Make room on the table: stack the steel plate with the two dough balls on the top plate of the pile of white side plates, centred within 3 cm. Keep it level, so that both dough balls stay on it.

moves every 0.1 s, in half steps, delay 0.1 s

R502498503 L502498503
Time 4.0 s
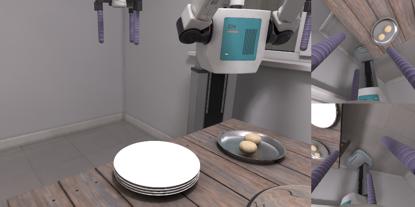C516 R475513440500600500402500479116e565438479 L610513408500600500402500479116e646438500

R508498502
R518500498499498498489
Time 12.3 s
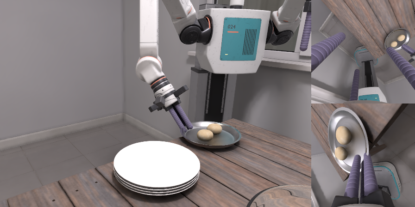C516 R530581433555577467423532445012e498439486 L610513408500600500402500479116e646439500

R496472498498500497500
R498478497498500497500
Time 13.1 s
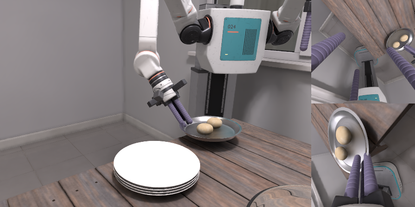C516 R529577433556575466423533445011e499437488 L610513408500600500402500479116e646439500

hold
R499490498500500500500e503498498
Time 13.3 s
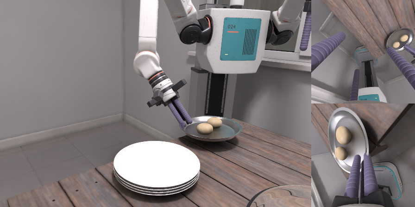C516 R529578432556575466423533445011e499437488 L610513408500600500402500479116e646439500

R493480493499500503500e516490499
R484466479499500503500e531482499
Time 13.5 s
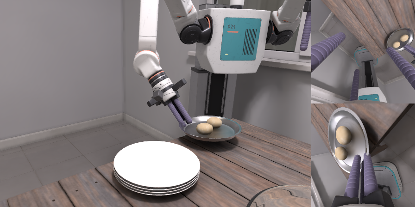C516 R528576431555576467423532445011e501435488 L610513408500600500402500479116e646438500

R475456466499500503500e539482498
R462454450499500503500e538490489
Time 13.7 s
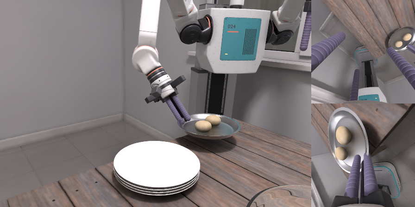C516 R525572428554577467422531445011e506433488 L610513408500600500402500479116e646439500

R451458437499500503500e528502481
R443466428e513518472
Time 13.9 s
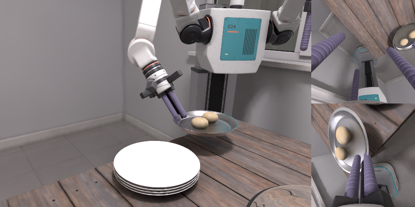C516 R520567421553578468422530445011e510432486 L610513408500600500402500479116e646438500

R440476424500500500500e500530467
R439482423e490538463
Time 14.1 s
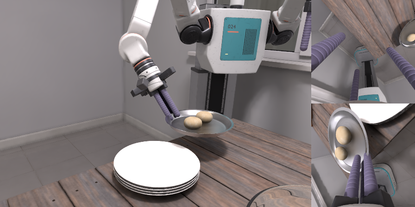C516 R513565412553579468422530445011e510435483 L610513408500600500402500479116e646439500

R438488424e484546461
R438494424e478554459
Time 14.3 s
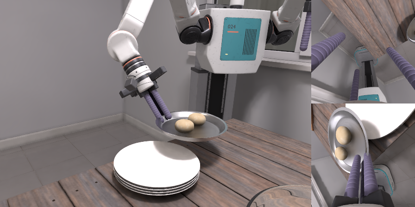C516 R506564403553579469422531445011e509440478 L610513408500600500402500479116e646438500

R439498423e475560459
R444504429e475564462
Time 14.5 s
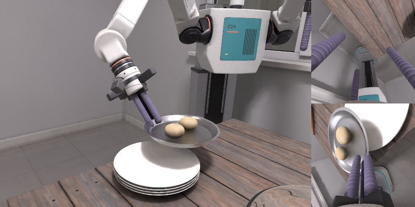C516 R499564394553579469422531445011e507446474 L610513408500600500402500479116e646438500

R451508437e477566465
R462512450e478560471
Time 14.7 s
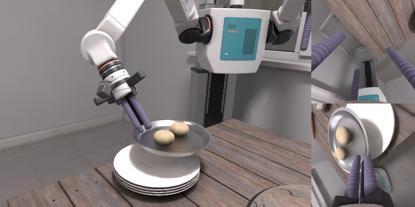C516 R493566387553579469422531445011e505453470 L610513408500600500402500479116e646438500

R472512465e483550478
R485506481e488534486
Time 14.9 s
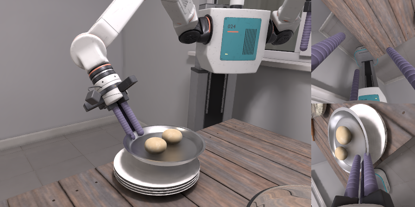C516 R490568383553579469422530445011e503458468 L610513408500600500402500479116e646438500

R494500492e493522493
Re498512497
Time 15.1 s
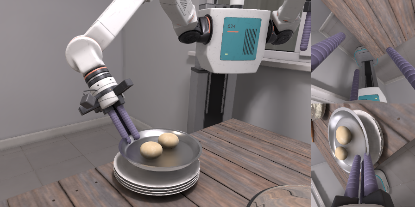C516 R489568382553579468422530445011e503460467 L610513408500600500402500479116e646438500

hold
hold
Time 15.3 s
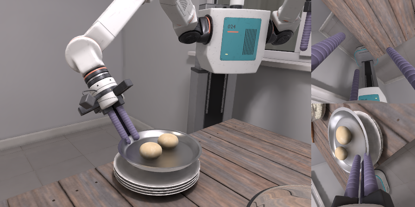C516 R489568382552579468422530445011e503460467 L610513408500600500402500479116e646438500

R501496502
hold
R502496503
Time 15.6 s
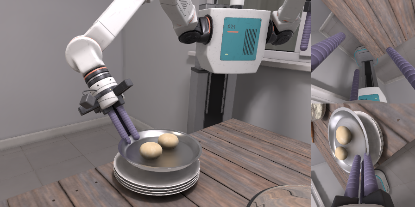C516 R489569381553579468422530445011e503460467 L610513408500600500402500479116e646438500

R502502503500500500500
R502508503501500502500
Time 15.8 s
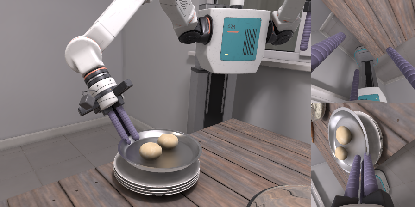C516 R489569381552579468422530445011e503460467 L610513408500600500402500479116e646438500

R504512502501500504500
R502514503501500504500e506514491
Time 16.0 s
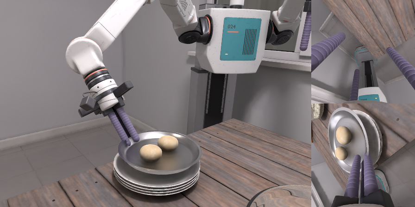C516 R489570381551580469421529446011e504461466 L610513408500600500402500479116e646438500

R502510503502500503500e502514492
R501504502e498514494
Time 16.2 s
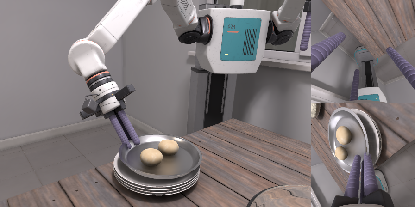C516 R489573382549581470421528446011e505461465 L610513408500600500402500479116e646438500

R501498502e501512494
Re496510498
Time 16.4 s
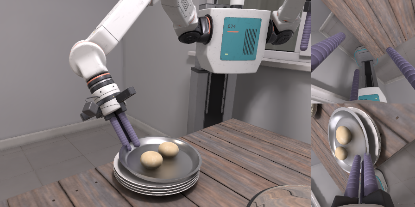C516 R489573381549582470421528446011e505462465 L610513408500600500402500479116e646438500

hold
hold
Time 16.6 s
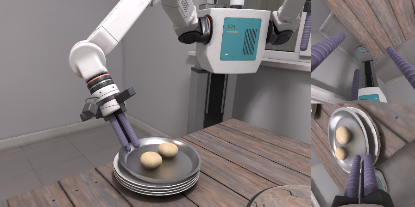C516 R489573381549582470421528446011e505462465 L610513408500600500402500479116e646438500

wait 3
R502494503
hold
hold
R504496502498500501510
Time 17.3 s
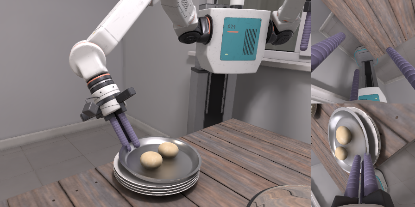C516 R489573382549582470421528446011e505462465 L610513408500600500402500479116e646438500

R504496502498500501508
R501494502500500500500
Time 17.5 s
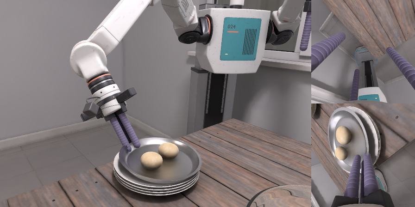C516 R489573382548582470420527446013e505461465 L610513408500600500402500479116e646438500

hold
hold
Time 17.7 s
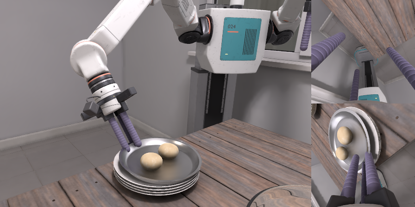C516 R489573382548582470420527446020e505461465 L610513408500600500402500479116e646438500

R497496507
R492492510
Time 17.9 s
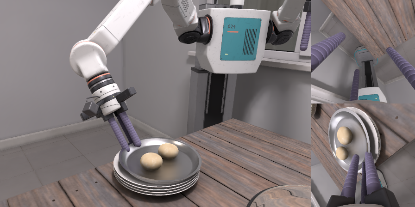C516 R489573382549582470420528446020e505461465 L610513408500600500402500479116e646438500

R484488513e499504498
R479482516500500500508e505504497
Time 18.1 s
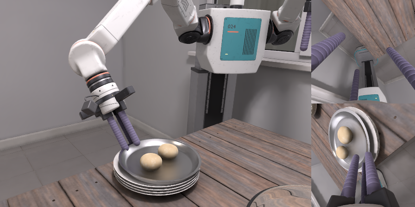C516 R487572383549582470420528446020e505461465 L610513408500600500402500479116e646438500

R474472519e503498501
R471460522500500500532
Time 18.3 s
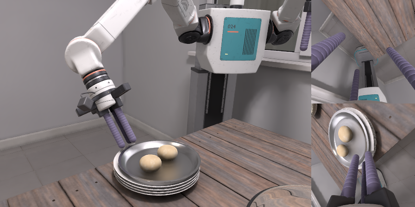C516 R484570385549582470420528446028e505460466 L610513408500600500402500479116e646438500

R466444525
R461430528500500500540e504480509
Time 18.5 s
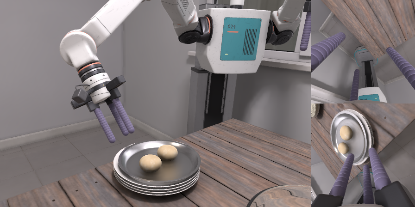C516 R480564387548582470420527446052e504457468 L610513408500600500402500479116e646438500

R463420527500500500540e508478509
R466420525500500500540e507480510
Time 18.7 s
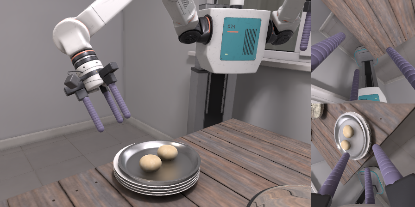C516 R476555390548582470420527446092e506453470 L610513408500600500402500479116e646438500

R471428522500500500523e502484511
R476442518e505492504
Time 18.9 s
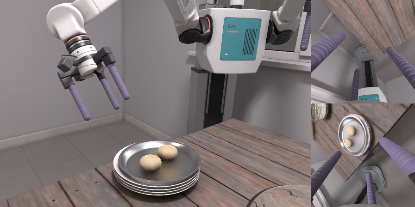C516 R472548392548582470420527446115e506450471 L610513408500600500402500479116e646438500

R486462512e507502496
R494478506e508510490
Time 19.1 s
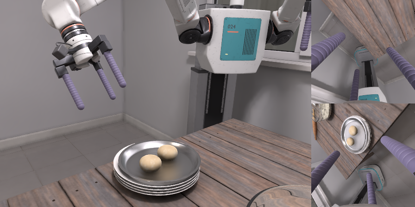C516 R470543393548582470420527446115e508449472 L610513408500600500402500479116e646438500

R499490503
hold
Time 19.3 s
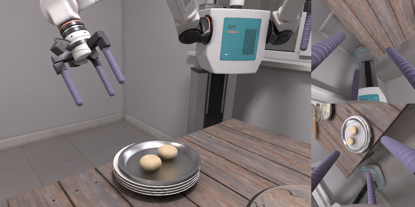C516 R470542393548582470420527446115e508450471 L610513408500600500402500479116e646439500

hold
hold
hold
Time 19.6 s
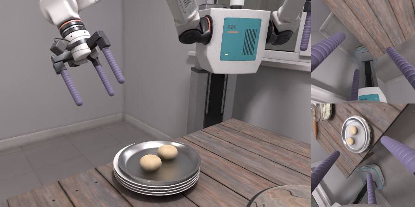C516 R470542393548582470420527446115e508450471 L610513408500600500402500479116e646439500

hold
hold
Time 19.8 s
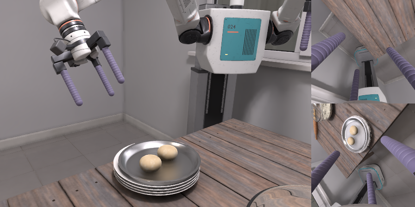C516 R470542394548582470420527446115e508450471 L610513408500600500402500479116e646439500

hold
hold
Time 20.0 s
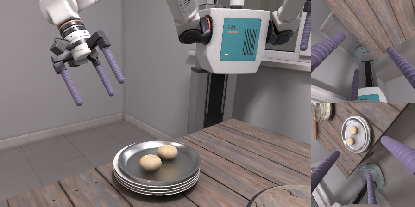C516 R470542393548582470420527446115e508450471 L610513408500600500402500479116e646439500

hold
hold
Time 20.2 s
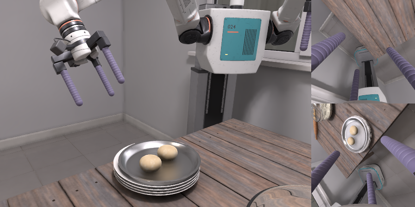C516 R470542393548582470420527446115e508450471 L610513408500600500402500479116e646439500

hold
hold
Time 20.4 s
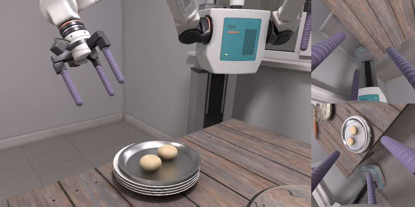C516 R470542393548582470420527446115e508450471 L610513408500600500402500479116e646439500

done
